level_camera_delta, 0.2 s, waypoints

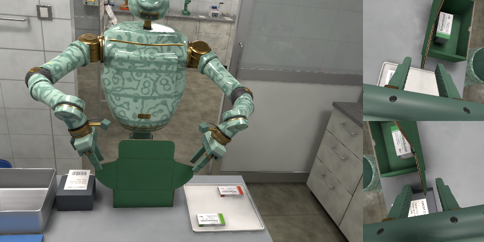R -211 619 851, 38 92 6, 14 0 -99, 44. L 112 625 895, -55 83 -10, -15 2 99, 44. Base. Camera 822, 5 46 89, 99 -10 0

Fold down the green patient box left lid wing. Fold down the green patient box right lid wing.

R508518502500500500500 L491515498500500500500 B500500500
